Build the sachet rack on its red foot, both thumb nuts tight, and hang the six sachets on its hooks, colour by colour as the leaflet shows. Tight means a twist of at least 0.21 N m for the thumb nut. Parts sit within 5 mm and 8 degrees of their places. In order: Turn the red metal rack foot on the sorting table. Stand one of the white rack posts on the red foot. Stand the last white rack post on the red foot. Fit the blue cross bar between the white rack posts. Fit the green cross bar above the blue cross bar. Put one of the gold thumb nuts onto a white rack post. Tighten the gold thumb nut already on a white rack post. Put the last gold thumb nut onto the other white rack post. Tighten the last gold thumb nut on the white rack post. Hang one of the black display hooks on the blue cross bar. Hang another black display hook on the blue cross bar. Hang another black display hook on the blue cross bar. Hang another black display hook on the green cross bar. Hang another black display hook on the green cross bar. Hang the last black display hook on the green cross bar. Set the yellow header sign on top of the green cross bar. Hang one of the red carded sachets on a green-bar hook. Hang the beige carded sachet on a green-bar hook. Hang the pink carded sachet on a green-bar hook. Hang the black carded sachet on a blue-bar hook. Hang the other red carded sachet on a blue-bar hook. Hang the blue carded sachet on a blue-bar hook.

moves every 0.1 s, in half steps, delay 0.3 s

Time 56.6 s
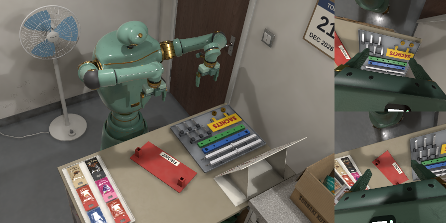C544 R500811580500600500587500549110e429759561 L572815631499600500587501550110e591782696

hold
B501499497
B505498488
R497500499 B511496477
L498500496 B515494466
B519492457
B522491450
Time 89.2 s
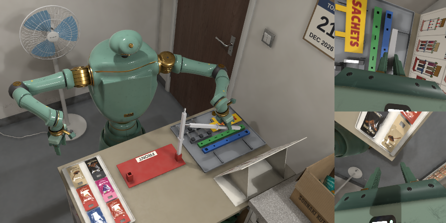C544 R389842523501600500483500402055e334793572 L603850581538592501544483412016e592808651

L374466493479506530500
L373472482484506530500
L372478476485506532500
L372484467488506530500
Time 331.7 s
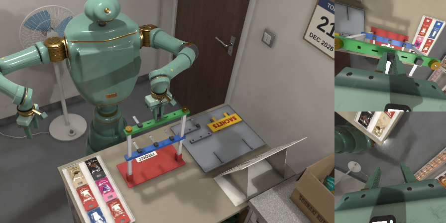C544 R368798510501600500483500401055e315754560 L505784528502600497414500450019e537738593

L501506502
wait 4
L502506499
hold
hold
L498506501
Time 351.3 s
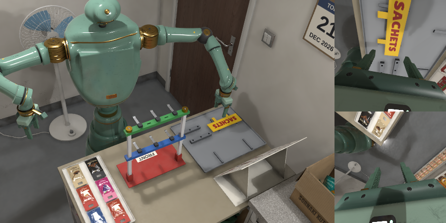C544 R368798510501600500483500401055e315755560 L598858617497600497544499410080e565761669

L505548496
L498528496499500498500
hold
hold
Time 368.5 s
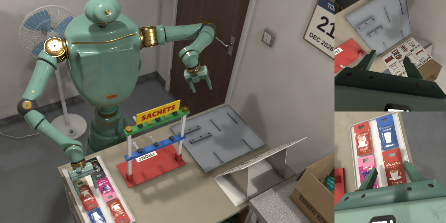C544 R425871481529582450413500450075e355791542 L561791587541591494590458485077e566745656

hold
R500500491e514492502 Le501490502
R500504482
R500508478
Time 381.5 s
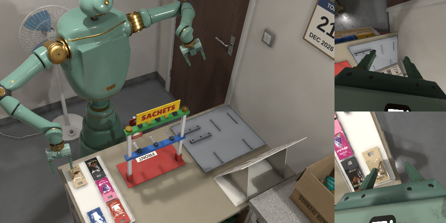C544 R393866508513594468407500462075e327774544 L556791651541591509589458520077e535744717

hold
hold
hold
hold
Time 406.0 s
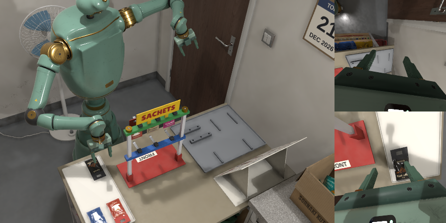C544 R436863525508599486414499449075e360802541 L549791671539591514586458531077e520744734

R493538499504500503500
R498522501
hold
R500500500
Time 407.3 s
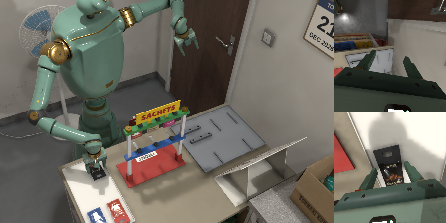C544 R429880522500600500413500450075e362805542 L549791671539591515585458531077e520744734

hold
hold
R498500501500500500497
hold
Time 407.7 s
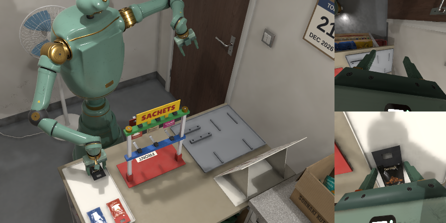C544 R429883522500600500413500450075e363806543 L549791671539591515585458531077e520744734

R500500500500500500497
hold
R500498500500500500497
hold
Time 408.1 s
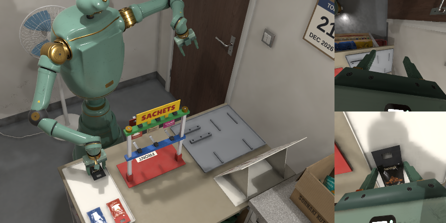C544 R429883522500600500413500450069e362806543 L549791671539591515585458531077e520744734

R500498500500500500497
hold
R500492500
R498482501
R498468501
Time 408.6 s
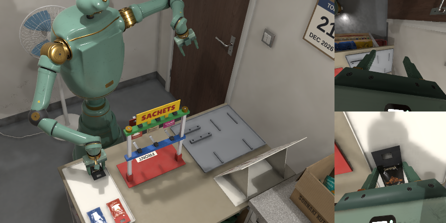C544 R429883522500600500413500450066e363806543 L549791671539591515585458531077e520744734

R500458500
R500454500
R500456500
R498468501
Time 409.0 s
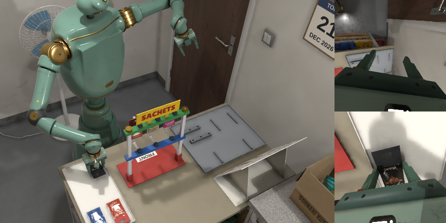C544 R429879522500600500413500450066e361805542 L549791671539591515585458531077e520744734

R498484501
hold
hold
R512496505494500496500
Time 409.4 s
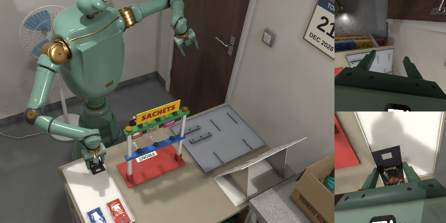C544 R429870522500600500413500450066e360801540 L549791671539591515585458531077e520744734

R524494513485500492500
R541490524472500485500
R559484534463500478500
R577476543453502472500e515544535
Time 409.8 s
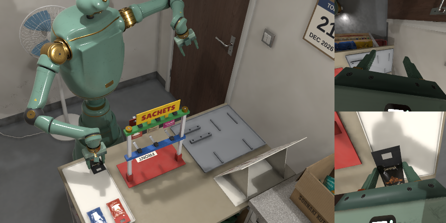C544 R431870522501600497413500450066e359801540 L549791671539591515585458531077e520744734

R586472549445502469500
R593470553439502466500
R595466553438500464500
R594464554439500466500
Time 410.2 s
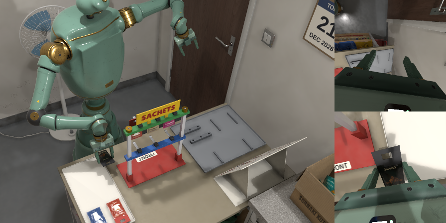C544 R444866530517593469413499451066e361807544 L549791671539591515585458531077e520744734

R594464554438502464500
R593462559438502464500
R590462561439500466500
R585464559440500469500
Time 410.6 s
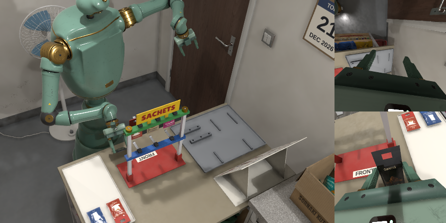C544 R463859541537564433413499451066e371819556 L549791671539591515585458531077e520744734

R578466551446500471500
R567474523460500477500
R554484491473498486500
R539492470486498494500
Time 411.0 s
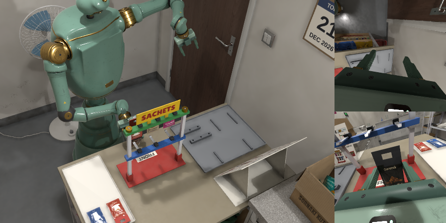C544 R482851553547520414412500452066e388826571 L549791671539591515585458531077e520744734

R525498465
R511500477
R503500492
hold
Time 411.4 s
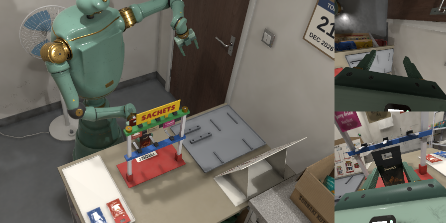C544 R492848552548501412412500452066e400825575 L549791671539591515585458531077e520744734

hold
R502488495e505494488
R507474488
R512468483499500498500
R514470480
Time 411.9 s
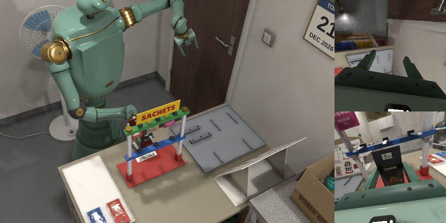C544 R493848550548501413413500452066e401824574 L549791671539591515585458531077e520744734

R514480475
R514490473
R514498473
R514498473
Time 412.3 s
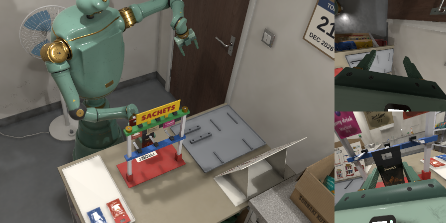C544 R496843547549500413413500451066e403822571 L549791671539591515585458531077e520744734

R514500475
R511502477
R509504482
R505506488
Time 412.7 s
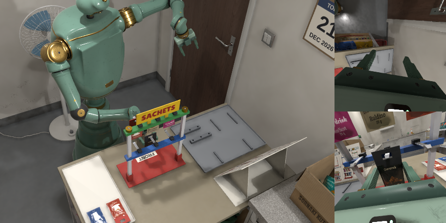C544 R499841541548500412412500452066e405820568 L549791671539591515585458531077e520744734

R503506496
hold
R500500500
hold
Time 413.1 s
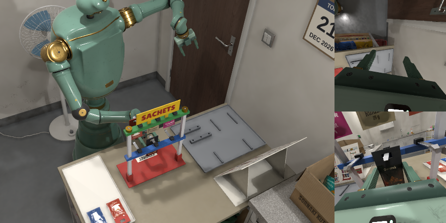C544 R501842537548500412412501452066e407819567 L549791671539591515585458531077e520744734

R500500500500500500509
hold
hold
hold
R496498502
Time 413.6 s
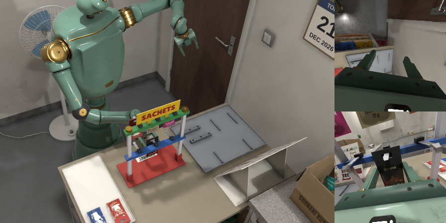C544 R501843537548500412412500452075e407819568 L549791671539591515585458531077e520744734

R493498512
R486500525
R477500540
R467496547501500502500
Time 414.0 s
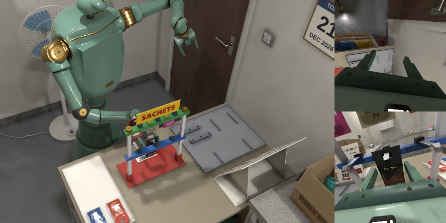C544 R501843537548500413413501452075e407819568 L549791671539591515585458531077e520744734

R448484548509500505500
R425468541518500509500e429518488
R408454530527502514500e415514481
R399448516533502517500
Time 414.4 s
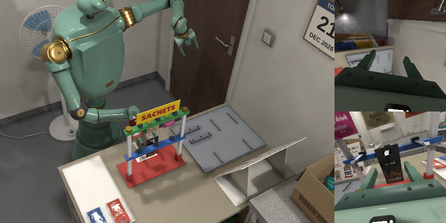C544 R497843544549501413413500451075e403822570 L549791671539591515586458531077e520744734

R401448484537500520500
R409454451538500524500
R425460423538500524500
R436468407537500522500
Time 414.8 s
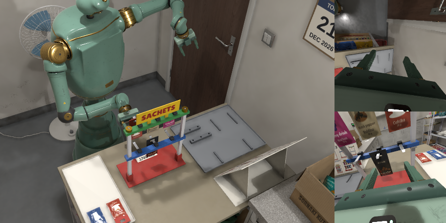C544 R479835551548522415413501451075e386825567 L549791671539591514586458531077e520744734

R449474396535502521500e469464446
R458478391534502519500e483458444
R469482386531500518500e492456444
R477488384531500518500
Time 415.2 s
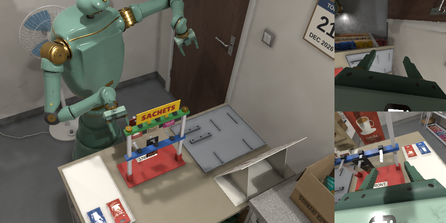C544 R462827537542552426413500451075e372821559 L549791671539591514585458531077e520744734

R485494383528500517500
R491498382528500515500
R500502382524500513500
R507504383521500512500
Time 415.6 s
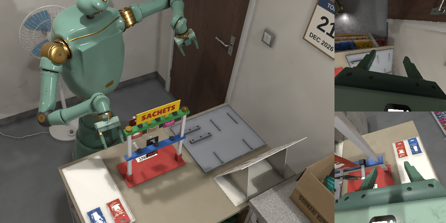C544 R456824513533573441413500451075e370812547 L549791671539591514585458531077e520744734

R513508382519502511500
R516512383519502511500
R517512394516500510500
R516510405512500507500
